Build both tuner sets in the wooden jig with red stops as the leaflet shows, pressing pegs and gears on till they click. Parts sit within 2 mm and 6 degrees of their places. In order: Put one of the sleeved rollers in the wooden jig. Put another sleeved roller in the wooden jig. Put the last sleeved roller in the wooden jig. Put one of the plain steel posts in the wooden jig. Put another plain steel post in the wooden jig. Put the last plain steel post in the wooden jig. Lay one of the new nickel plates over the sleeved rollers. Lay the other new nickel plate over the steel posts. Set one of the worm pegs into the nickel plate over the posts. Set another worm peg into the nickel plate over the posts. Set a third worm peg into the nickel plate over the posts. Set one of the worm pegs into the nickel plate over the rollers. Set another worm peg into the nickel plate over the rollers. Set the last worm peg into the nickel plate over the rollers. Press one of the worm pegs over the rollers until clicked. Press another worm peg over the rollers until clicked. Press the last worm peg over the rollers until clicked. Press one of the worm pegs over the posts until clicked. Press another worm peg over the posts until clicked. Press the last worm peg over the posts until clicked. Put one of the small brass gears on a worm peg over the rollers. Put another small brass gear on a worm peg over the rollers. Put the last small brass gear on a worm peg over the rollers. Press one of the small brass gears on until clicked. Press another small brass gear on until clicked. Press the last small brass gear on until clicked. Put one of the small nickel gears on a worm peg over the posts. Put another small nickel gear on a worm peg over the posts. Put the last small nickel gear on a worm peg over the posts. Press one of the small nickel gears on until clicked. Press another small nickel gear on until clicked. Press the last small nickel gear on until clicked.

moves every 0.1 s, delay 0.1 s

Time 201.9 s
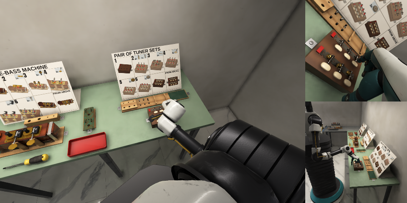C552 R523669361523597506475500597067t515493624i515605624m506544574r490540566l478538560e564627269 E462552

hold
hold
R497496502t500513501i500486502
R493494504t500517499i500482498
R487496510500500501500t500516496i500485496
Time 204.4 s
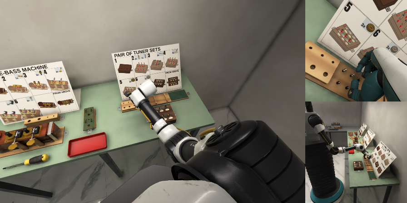C552 R483675395500600502475498597008t517530606i518563607m506543574r490540566l478539560e521625298 E462552

R490519507
R496519503
R498515500500500501500
R500508499
R500502498
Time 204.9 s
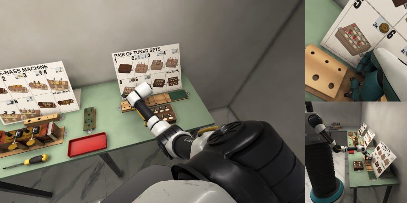C552 R480684398500600501475499597008t517530606i518563607m506543574r490540566l478539560e517623301 E462552

hold
hold
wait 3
R501498498
hold
hold
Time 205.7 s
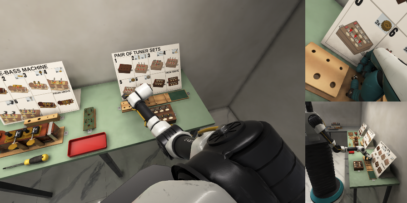C552 R480684398500600501475498597008t517530606i518563607m506543574r490540566l478539560e517623301 E462552

hold
Rt500505500i500496500
hold
Ri500496500
Rt500502500i500496500
Ri500496500
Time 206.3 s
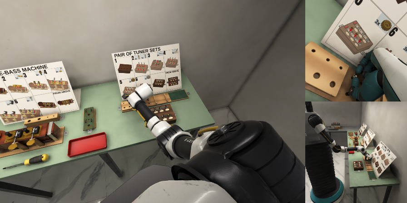C552 R480684398500600501475498597001t517535606i518559608m506543574r490540566l478539560e517623301 E462552

Rt500497500i500495500
Ri500495500
Ri500495500
Rt500501499i500499499r500500499l501500499
Rt501504499i501498498m500500498r500500497l501500498
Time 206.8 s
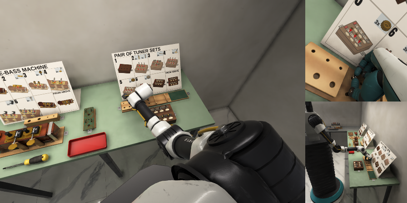C552 R480683398500600502475498597001t517533606i519554608m506543574r490540566l479539560e517623301 E462552

R500498498t501504499m500500497l501500497
Rt500504499i500497499m500500497r500500497
R500497499i500496498m500500497r500500497l500500497
R499491499t500504498m500500497r500500497
R500484498m500500497r500500497l500500498
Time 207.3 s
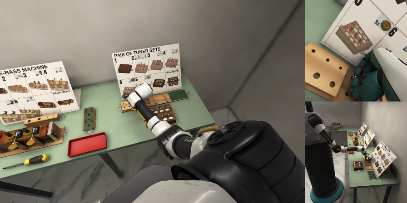C552 R480683398500600501475499597000t518534606i519554608m506543570r490540561l479539556e517623301 E462552

R504476495m500500497r500501497l500501498
R510474489m500500497
R519478480
R528487472m500501498r499501499l500501499
R534494466499500499500
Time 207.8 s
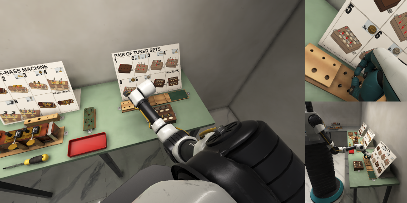C552 R486673391500600502475498597000t518535606i519554608m506544566r490541558l479541553e527627294 E462552

R536497464
R533499466498500500500m500500499r500501499l500500499
R528499471
R519501479
R512504486
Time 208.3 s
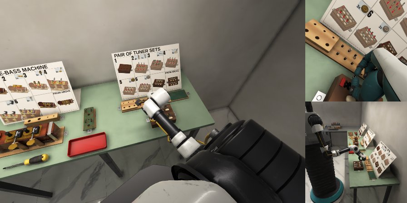C552 R501673377500600500475500597000t518535606i519554608m507544564r490542557l478541552e545630282 E462552

R505506494
R502507498
hold
hold
hold
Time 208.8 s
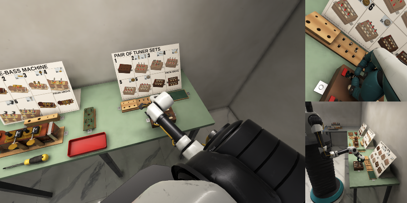C552 R503676375500600500475500597000t518535606i519554608m507544564r490542557l478541552e547630281 E462552

R499499499t500503499i501497499
Rt500501500i500499500
Rt500499500i500501500
Rt500496500i499503500
Rt500494500i499506500
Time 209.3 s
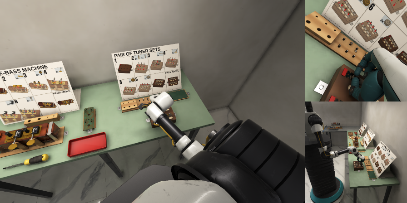C552 R502676375500600500475500597002t517533606i519555608m507544564r490542557l478541552e547630281 E462552

Rt500497500i499508500m500499504r500499504l500499503
Rm500500506
Rm500500506
R499498500m500500506r500500502l501500502
R498494501r500500502
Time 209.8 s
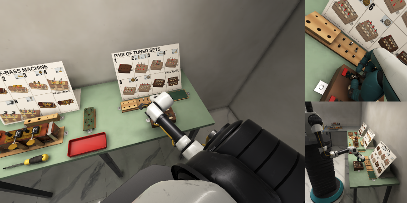C552 R502676375500600500475500597008t517530606i518563608m507544571r490541561l478540555e547630281 E462552

R496491504r500500502l500500502
R490491514r500500502l500500502
R483495525501500500500r500500502
R475498536r500500502l500500502
R471500541
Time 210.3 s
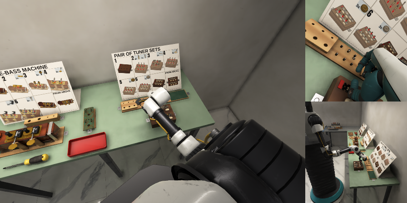C552 R497674384500600500475500597008t518530606i518563608m507543574r490541565l478540558e539629289 E462552

R470501541501500500500r500499501
R475504535r500499501l501499501
R483512524
R491518513
R496520504501500500500
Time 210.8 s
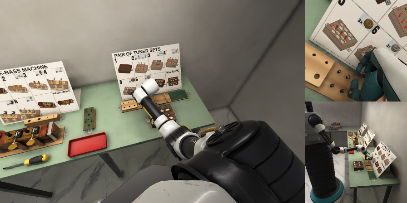C552 R487679399500600501475499597008t518530606i518563608m507543574r490540566l479539560e524624301 E462552

R498515500
R500508499
R500502499501500500500
hold
hold
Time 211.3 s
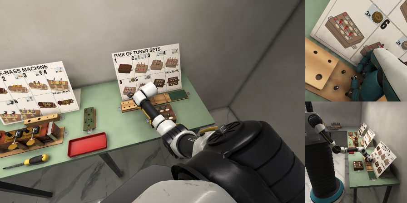C552 R486683400500600502475498597008t518530606i518563608m507543574r490540566l479539560e522623302 E462552

hold
Rt500505500i501495500
hold
Ri501494500
Rt500502500i500495500
Ri500495500
